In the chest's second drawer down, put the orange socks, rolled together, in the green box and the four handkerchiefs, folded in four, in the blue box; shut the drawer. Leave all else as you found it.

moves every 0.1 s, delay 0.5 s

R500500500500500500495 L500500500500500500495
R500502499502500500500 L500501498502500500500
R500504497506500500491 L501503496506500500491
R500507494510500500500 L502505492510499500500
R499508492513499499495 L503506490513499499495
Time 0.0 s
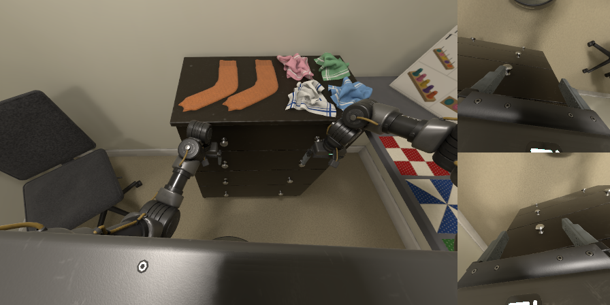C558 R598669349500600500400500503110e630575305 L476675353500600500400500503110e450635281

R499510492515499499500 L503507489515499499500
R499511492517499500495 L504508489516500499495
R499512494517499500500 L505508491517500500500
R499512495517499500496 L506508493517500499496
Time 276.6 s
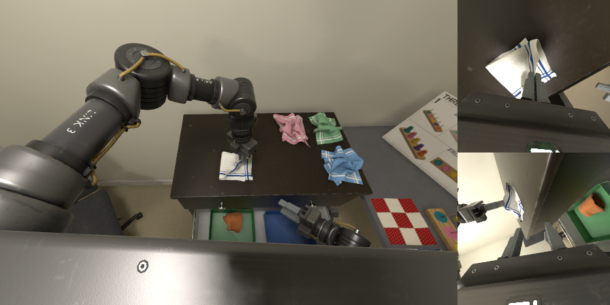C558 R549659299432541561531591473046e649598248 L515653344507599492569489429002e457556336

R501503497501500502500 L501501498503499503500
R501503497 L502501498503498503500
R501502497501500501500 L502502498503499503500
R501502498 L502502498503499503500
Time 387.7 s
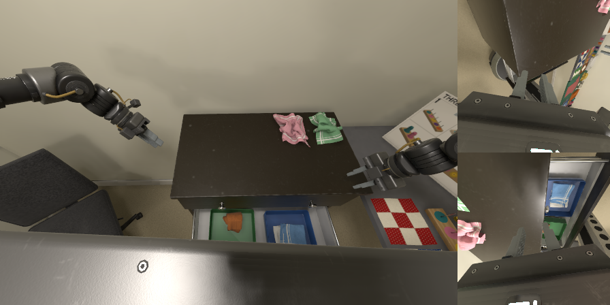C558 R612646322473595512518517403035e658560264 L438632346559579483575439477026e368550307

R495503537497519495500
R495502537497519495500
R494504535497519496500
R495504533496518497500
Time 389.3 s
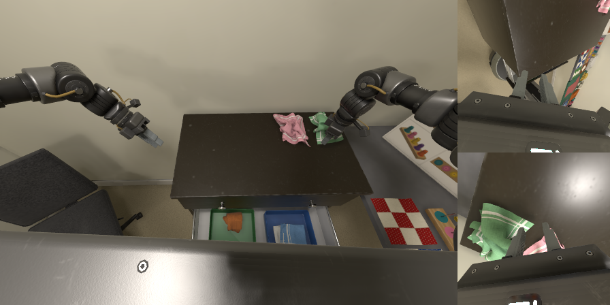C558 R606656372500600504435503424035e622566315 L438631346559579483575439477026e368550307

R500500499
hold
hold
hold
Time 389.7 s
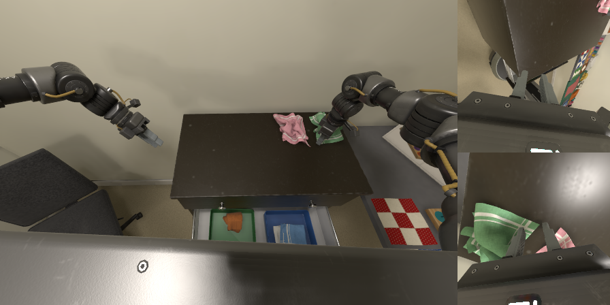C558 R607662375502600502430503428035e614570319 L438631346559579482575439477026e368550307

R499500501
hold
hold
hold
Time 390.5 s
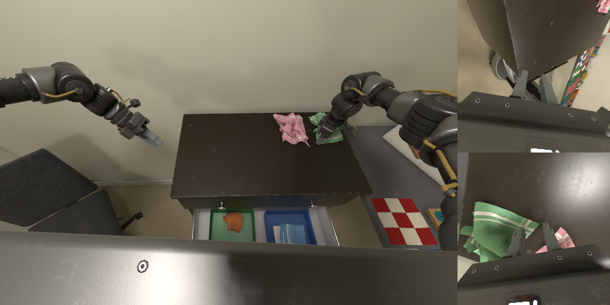C558 R606662376502600502430503428035e614570319 L438631346559579483575439477026e368550307

R500509499
R500505500
R500502500
hold
R501501500500500500465
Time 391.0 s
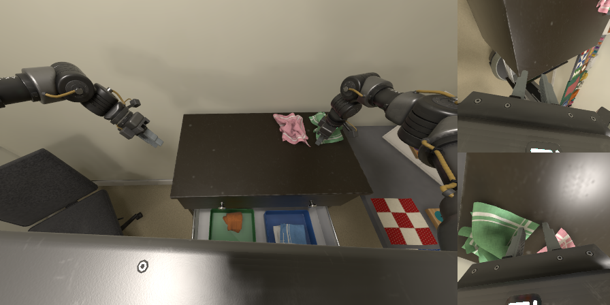C558 R606664375502600502430503428035e613572319 L438631346559579482575439477026e368550307

hold
hold
hold
R500501500
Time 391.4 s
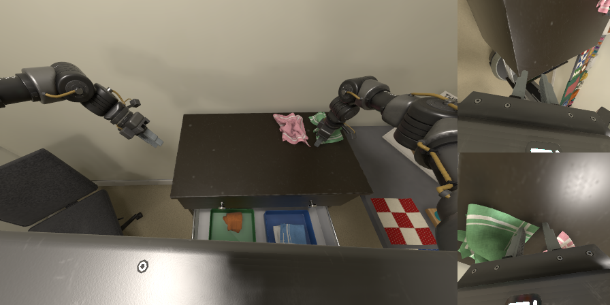C558 R606666376502600502430503428035e613572319 L438631347559579483575439477026e368550308

hold
hold
hold
R501496500501500501500
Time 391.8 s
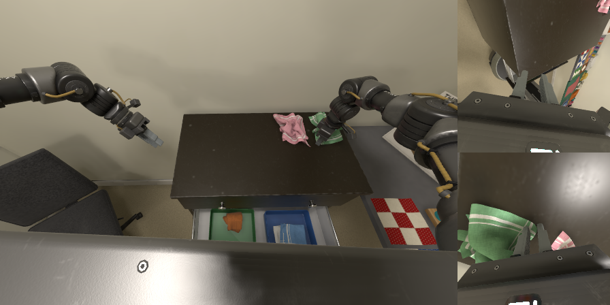C558 R606665376502600502430503428001e613572319 L438631346559579483575439477026e368550307

R503490500
R505483500502500501500
R504479499503500502500
R505476498504500502500
R506474498503500502500
R506472499503500502500
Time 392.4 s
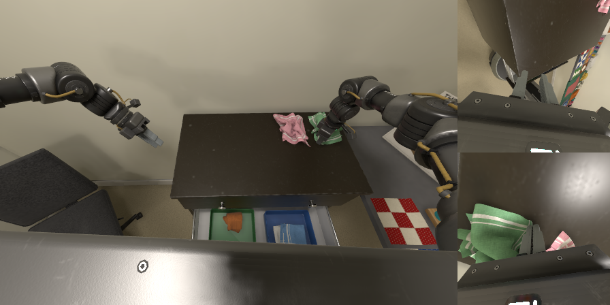C558 R607665375502600503430503428001e615571318 L438631346559579482575439477026e368550307

R507470499503500503500 L501500500
R508465496503499503500e521479487 L503500499499502498500
R509459493503498503500e522470487 L507499497497504495500
R509453488502498502500e522461484 L512498494496507492500
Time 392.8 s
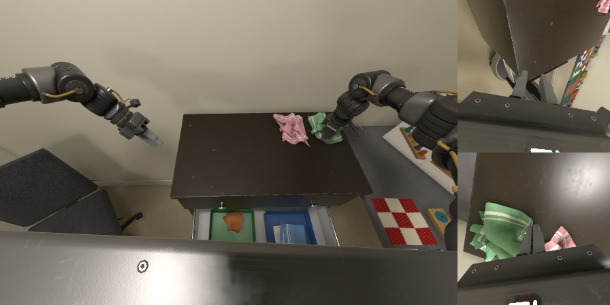C558 R609655375499600507430505428001e622567315 L438631346559579482575439477026e368550307

R510449485502498502500 L516498493495510490500
R509448484502498503500e522455477 L518498492495512488500
R508451483502498503500e518454477 L517498492494512488500
R505456484e513457479 L516497494496511488500
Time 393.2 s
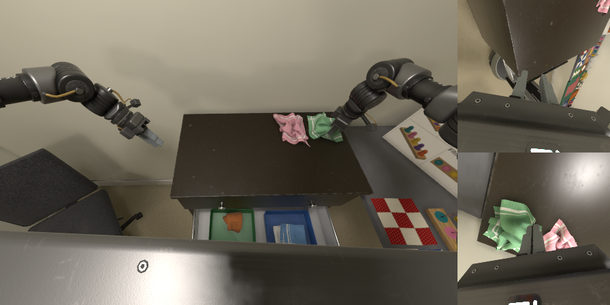C558 R611643374496599511431505428001e630558309 L438631346560578481574437476026e368550308

R502464485501499502500e509471483 L514498495500508489500
R499470486500498502500e507477485 L512501497506504491500
R497473486e505479487 L510500499512501492500
R494475487499498501500e503482490 L509500500517499493500
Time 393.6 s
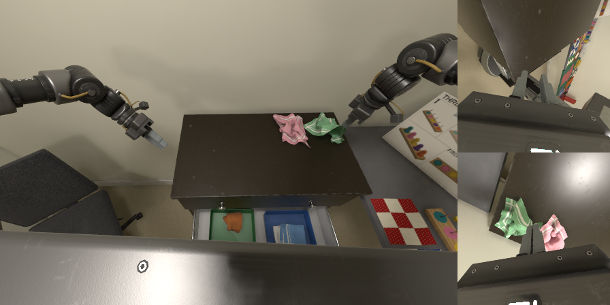C558 R615621368492599515433506426001e639541301 L445631343567565465558424471026e374553314

R492476486499498501500e502483491 L509500500518498493500
R491478486e502483490 L509500501518497493500
R490478487500499501500e502484490 L509500502518497492500
R489480487500499501500e501484490 L509499502519497492500
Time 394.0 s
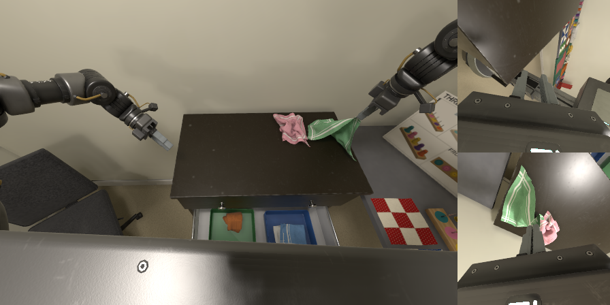C558 R616609363490598515434505425001e642531294 L450630342572558462547419464026e374556314

R487480488499498501500e499483492 L509499502519498492500
R485482487499498501500e498485494 L508499502519498492500
R484482488 L508500502519498492500
R484483488500499501500 L507499501518497492500
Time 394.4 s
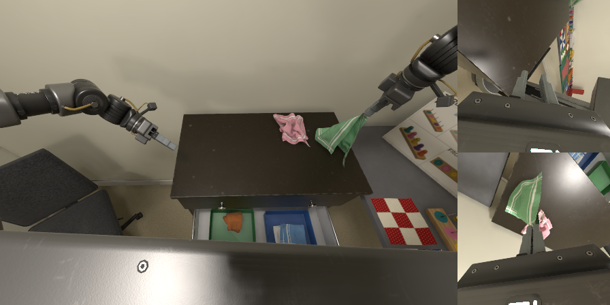C558 R612599357488598515435504424001e643524290 L454631343579558480540427444026e367559306

R484484489e498488495 L508498501517497493500
R483486489499499501500e496484495 L507499501517498493500
R482487489499498501500e495485497 L508499501516498493500
R481488490 L507500500515498493500
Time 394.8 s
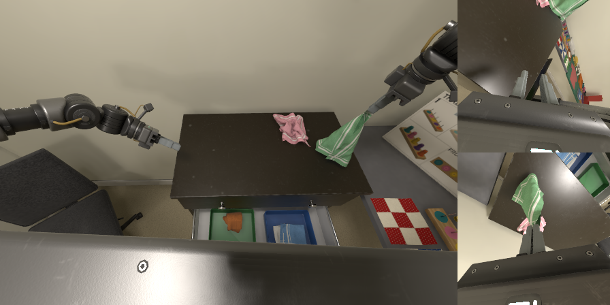C558 R607592352487598514437503422001e643518287 L457630343584553495535439429026e362563300

R481489492500499501500 L508499500514498494500
R481491493500499501500 L508499500513499495500
R481492493499498501500 L508499500511499495500
R481493493499498501500 L509499499510499496500
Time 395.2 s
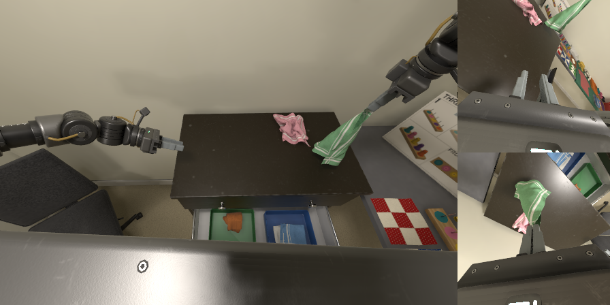C558 R601586348486598514438502422001e642513286 L460630344589544510532454417026e360567295

R480493494 L509499499509499496500
R476494495500499500500 L509499499508500496500
R473495495499498499500 L509499498507500496500
R469495496e483487513 L509500498507500497500
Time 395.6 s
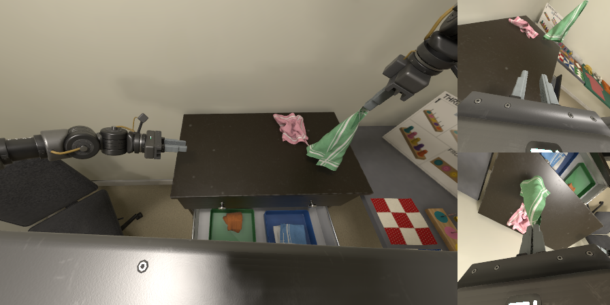C558 R592582344484598513439501420001e640511286 L464629344592534520531470410026e360572292

R467495496499498499500e481486514 L510500498507500497500
R465495496499498499500e479487515 L510500498507500497500
R463496496499498499500e477489517 L510500498507500497500
R463496497499498499500e475488517 L510500498506500497500
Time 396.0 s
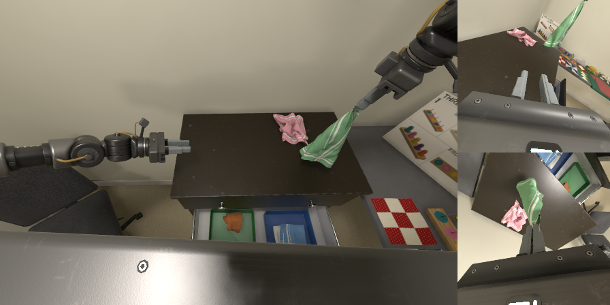C558 R585580342484598512441500420001e637508289 L467629344593527524530478407026e361576292

R462496497 L510500499506500497500
R462496497499498500500 L510500498505500498500
R463496497499498499500 L510499498505500498500
R465497497 L509499498505500498500
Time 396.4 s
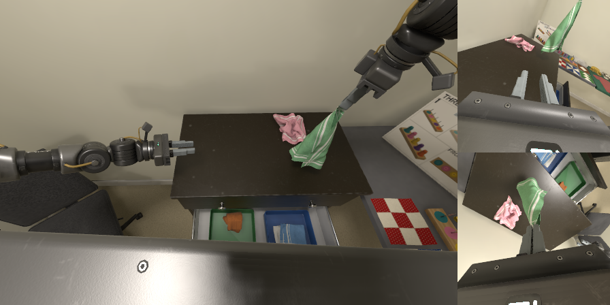C558 R570578340486598510443500418001e628503295 L472629343594520526529487405026e362579293

R467497497499498499500 L509500498505500498500
R470498498 L508500498504500498500
R473497498 L507499498503500498500
R477498498500499500500e480493506 L506500499503500498500
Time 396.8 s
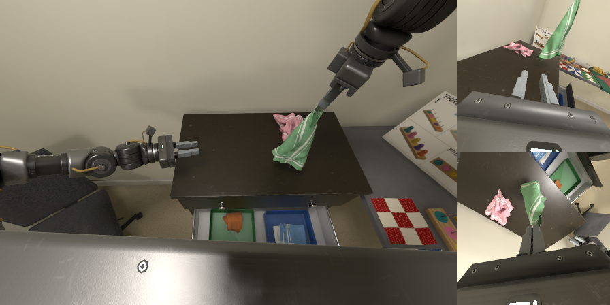C558 R557576339486599509445500417001e617499302 L475629342595516527529492405026e365583294

R482498499 L505500498503501499500
R490499499
R496499499
L501500500
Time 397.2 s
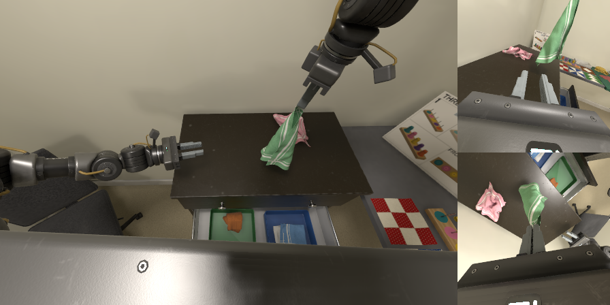C558 R543575338488599508446500416001e607496307 L479629342595511528529498404026e367586294

R501500500
hold
hold
hold
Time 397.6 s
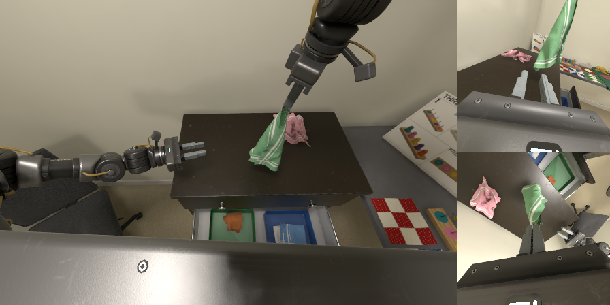C558 R538575337488599508447500415001e603495308 L480629341596509528528500404026e367587295

hold
hold
hold
hold
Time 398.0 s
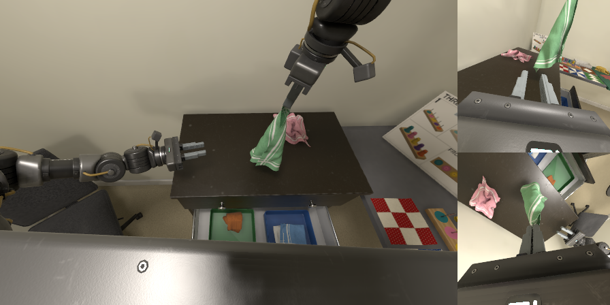C558 R538575337488599508447500415001e603495308 L480629341596509528528500404026e367587295

hold
hold
hold
hold
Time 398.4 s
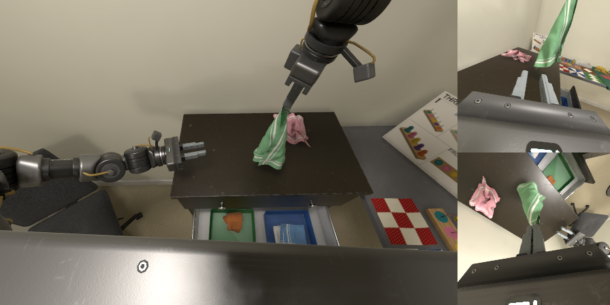C558 R538575337488599508447500415001e603495308 L480629341596509528528500404026e367587295

hold
hold
hold
hold
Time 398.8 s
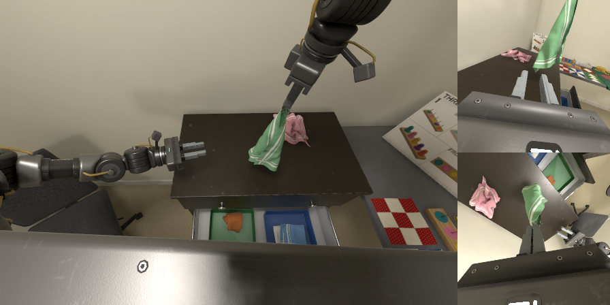C558 R538575337488599508447500415001e603495308 L480629341596509528528500404026e367587295

hold
hold
hold
hold
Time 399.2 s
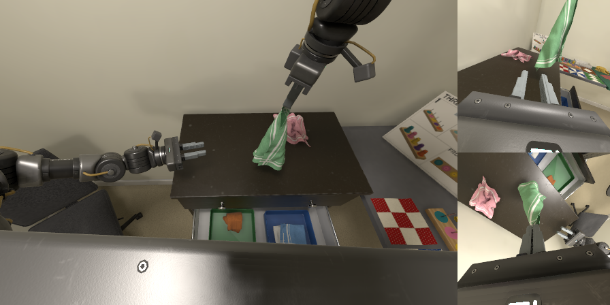C558 R538575337488599508447500415001e603495308 L480629341596509528528500404026e367587295

hold
hold
hold
hold
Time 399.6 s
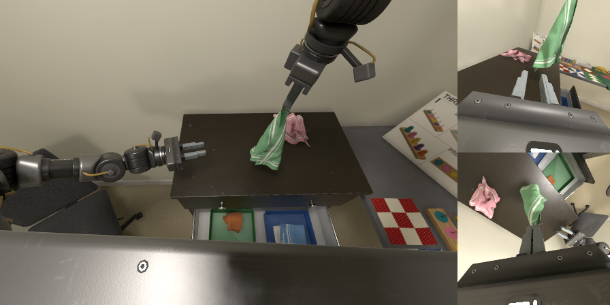C558 R538575337488599508447500415001e603495308 L480629341596509528528500404026e367587295

hold
hold
hold
hold
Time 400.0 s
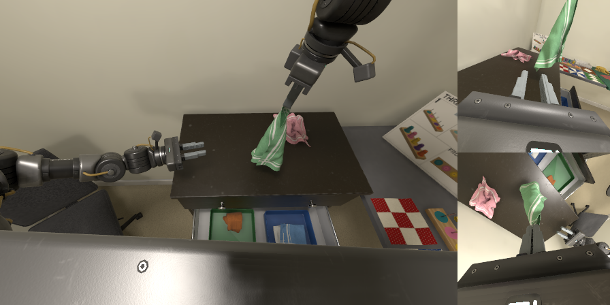C558 R538575337488599508447500415001e603495308 L480629341596509528528500404026e367587295

hold
hold
hold
hold
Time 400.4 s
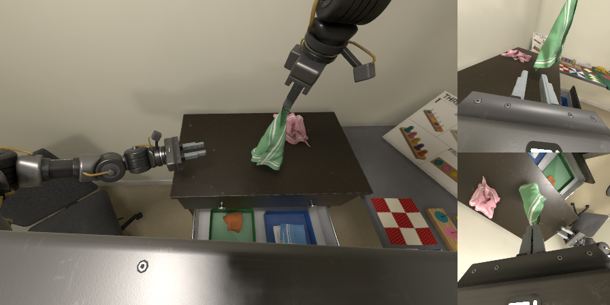C558 R538575337488599508447500415001e603495308 L480629341596509528528500404026e367587295

hold
hold
R500500500500496500500
R500500500500493499500 L501500501
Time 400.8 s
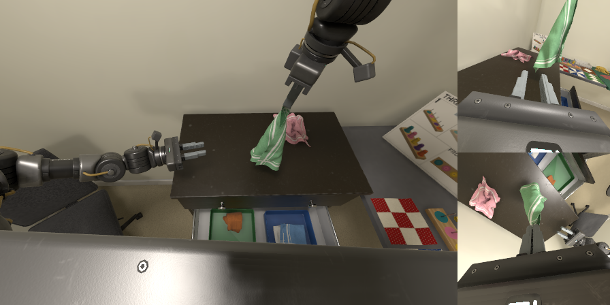C558 R538575337488599508447500415001e603495308 L480629341596509528528500404026e367587295

R500500499501490499500 L501500502500501499500
R499499499501489499500 L501500502499502499500
R499499499501487500500 L500501502499502500500
R499500499501486499500 L501500502500502500500
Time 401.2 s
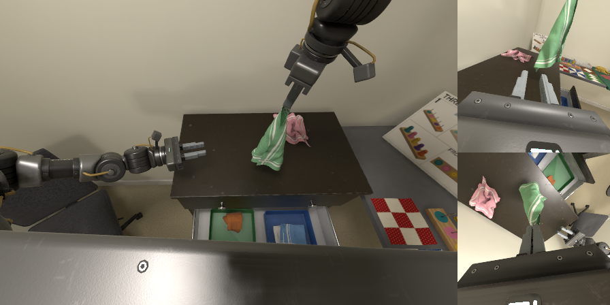C558 R538575337488599507450500414001e603495308 L480629341596509528528500404026e367587295

R500500499502485499500 L501500502500503499500
R499500499502484499500 L501500502499503499500
R499500499502483499500 L501501503499503500500
R499500499501482499500 L502500503499503500500
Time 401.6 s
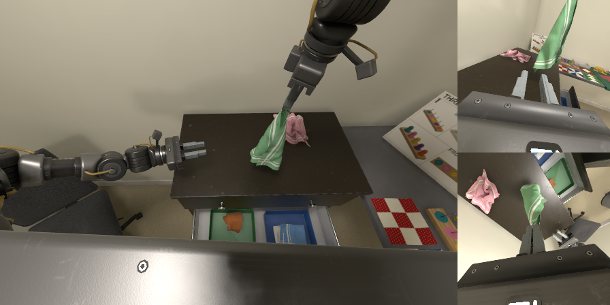C558 R537575337488599507462501408001e603494308 L480629342596509526526499403026e368587296

R499500499501482499500e498496498 L502500503500503499500
R499500499502481499500 L501501503500502499497
R499500499502480499500 L501501502499503499500
R499499499502480499500 L501500502499503500500
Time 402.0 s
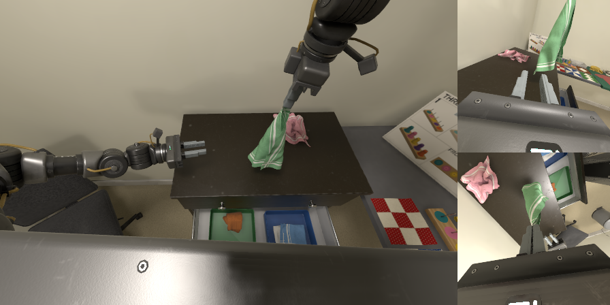C558 R537575337488599506483504402001e602494308 L481629343597508522522498403026e369587297

R499499499502480499500 L502500503499503500500
R499500499502479499500 L502501503499503500500
R500500499502479499500 L502501503499503499500
R500500499502479498500 L501500503500503499500
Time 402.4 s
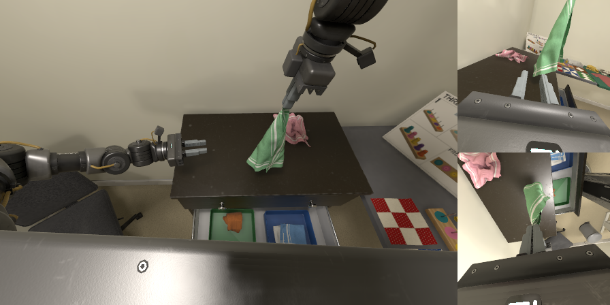C558 R537575337488599505509507401001e602493307 L481630344598507518518497402023e370587299

R499500499502480498500 L501500502500503499500
R499500499502480499500e496495498 L501500502499503499500
R499500499502480499500 L502500501499503499500
R499499498502481499500 L502501502499503500500
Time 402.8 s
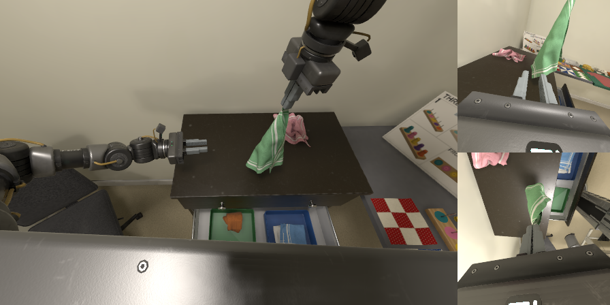C558 R536575336488599504540509409001e601493307 L482630345599507513514495401023e372587300

R499500498502481499500 L502501501499503500500
R499500499502481500500 L501501502499503500500
R499500499502481500500 L502500502499503499500
R499500499501481500500 L502500502500503499500
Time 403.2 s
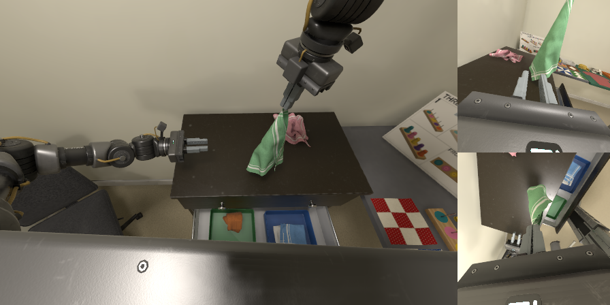C558 R536575336488599504561510422001e600491307 L482630346599506510510494401023e374587302

R499500499502480499500 L502500501500503499500
R499500499502480499500 L502501501499503500500
R499500499502480500500 L502501501499503500500
R499499499502480500500e498496497 L502501502499503499500
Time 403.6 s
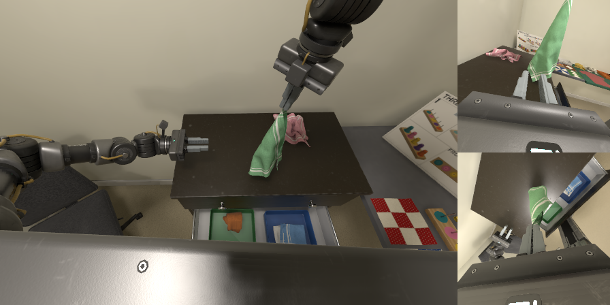C558 R535575335488599503582512443001e600491307 L483630347600505505505493400023e375587304

R499500499502480500500 L502500502499503499500
R499499499502479499500 L503500502499503499500
R499500498502479499500 L502500501500504500500
R499500499502479499500 L502500501500504500500
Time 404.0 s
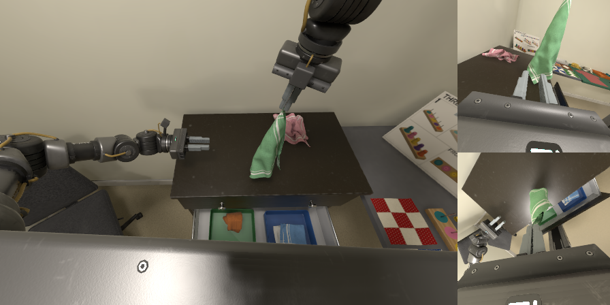C558 R535575335488599502594512468001e599491307 L484631348600505501501492400023e377588306

R499500499502479500500 L502500501499503499500
R499500499501479500500 L503501500499503499500
R499500498501480500500 L503501500499503499500
R499500498502480499500e496495498 L503500500499503500500
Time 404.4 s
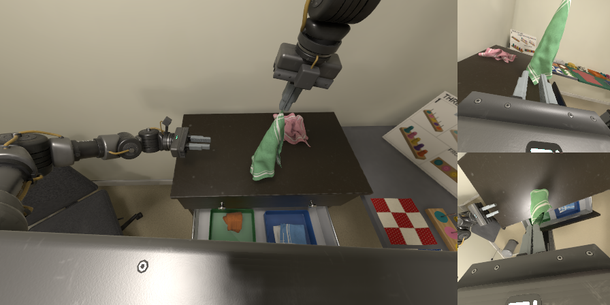C558 R535575335488599502599512497001e598489306 L485631348600504496496491400023e379588307

R499500499502480499500 L503501500499503500500
R499499499502479500500 L503501500500503499500
R499499499502479500500 L503501499500503499500
R500500499502481500500 L503500499499503499500
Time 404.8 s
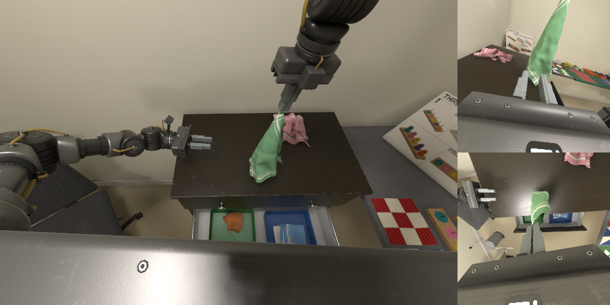C558 R534575334488599500597511522001e597489306 L485631349600502492492490401023e382588309

R500500499501488500500
hold
hold
hold
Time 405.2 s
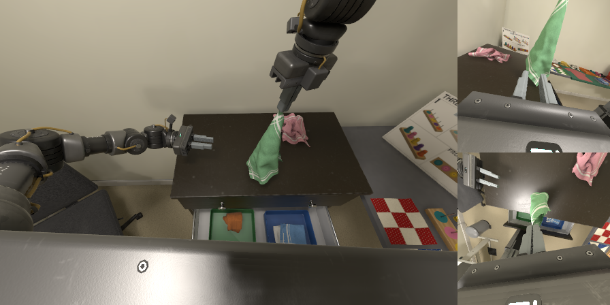C558 R534575334489599500587510549001e597488305 L487632349599501488488490401023e384589311

R500500500
L500500500
R501500500
hold
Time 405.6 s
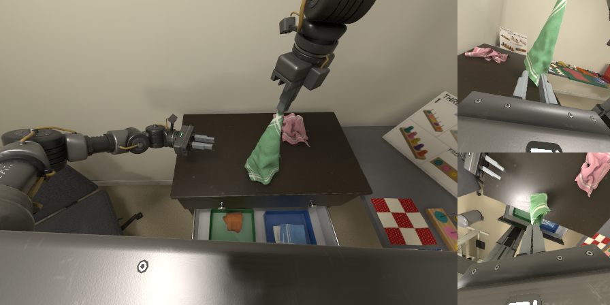C558 R534575334489599499581510558001e596488305 L487631348599501486486489402023e385589311

hold
hold
hold
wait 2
R500500499501492500500 L501500500500501500500
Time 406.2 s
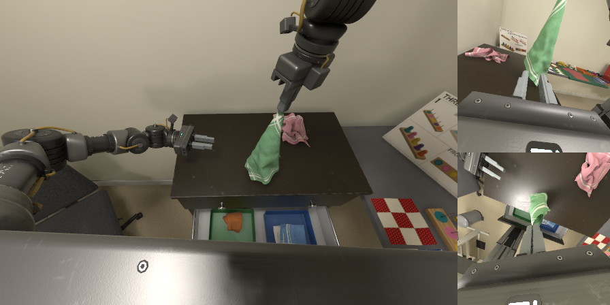C558 R534575334489599499581510557001e596488305 L487631348599501486486489402023e385589311

R499500499502484500500 L502500499500503500500
R499500499502479500500e497496497 L503500499499503500500
R499500499502479500500 L504501499499503499500
R499499499501479501500 L504501499499503499500
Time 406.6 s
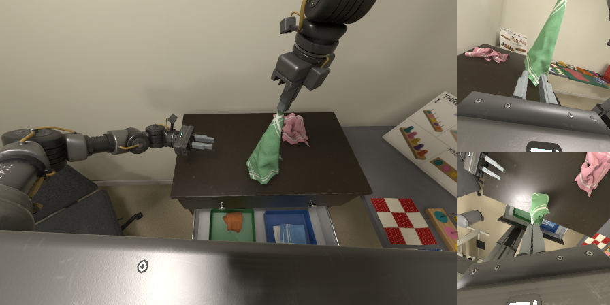C558 R534575334489599499581510557001e596488305 L487631348599501486486489402023e385589311

R499500498501479501500 L504500498499504499500
R499500499502479500500 L503500499499503500500
R499500499502479500500 L504501498500503500500
R499499499502479500500 L503501499500503499500
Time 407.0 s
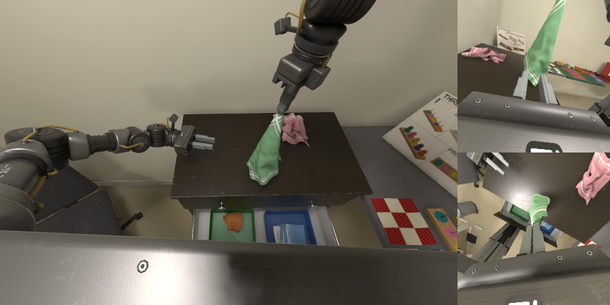C558 R534575333489599499565508576001e595487304 L488631348598500483483488402023e387590312

R499500498502480501500 L503500498499503499500
R499500498502480501500 L504500498499503499500
R499500499502480500500e496496498 L505500498499503500500
R499500499501479500500 L504501499499503500500
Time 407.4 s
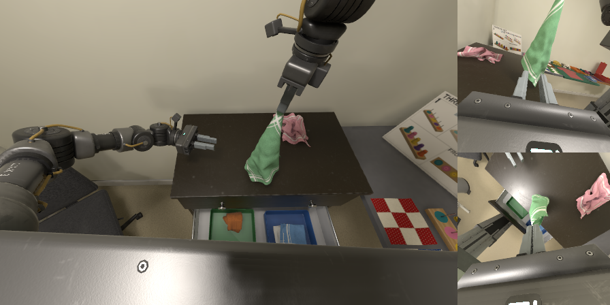C558 R533575333489599498543507590001e595486304 L489632348598499479479487403023e389590314

R499500499501480500500 L503500499499503499500
R499500499501480501500 L503500498500503499500
R499499499502480500500 L504500498500503499500
R499499499502481500500 L504501499499503500500
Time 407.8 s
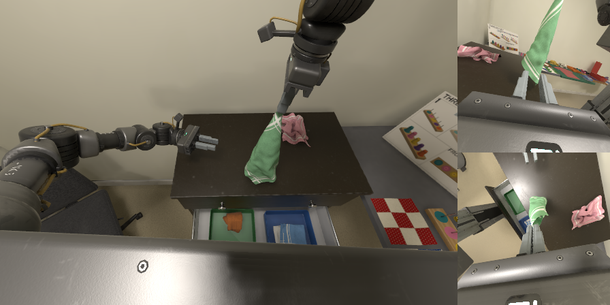C558 R533575332488599497517505598001e594485304 L491632347597498474474487404023e392591315

R499500499502481500500e496495497 L504501498499503500500
R499500499502481501500 L504500498499503499500
R499500498501481501500 L504500498499503499500
R499500499501480501500 L504501498499503499500
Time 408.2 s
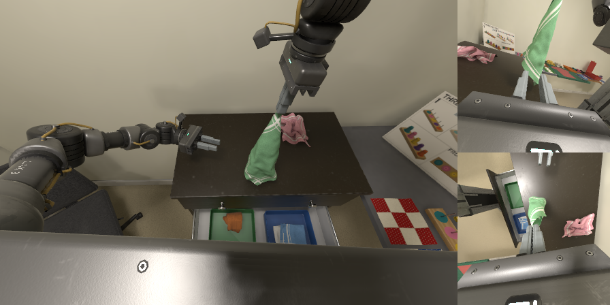C558 R532575332489599496489503599001e593485304 L492632347596497471470486405023e395591316

R499500499502480501500 L504501498500503500500
R499500499502480501500 L505501497500503500500
R499499498502480501500 L505500497499503500500
R499500499501479501500 L505500497499503499500
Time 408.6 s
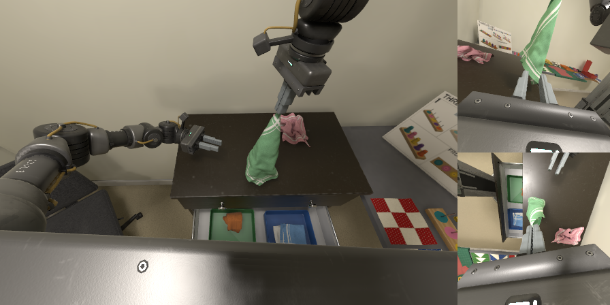C558 R532575332489599496463500593001e592483303 L494632346594496467466485407023e397592318

R499500499501479501500 L504500497499504499500
R499500499501479501500e497496497 L504500497
R499500499502479502500 L504500497499503499500
R499500498502480502500 L505500496499503499500
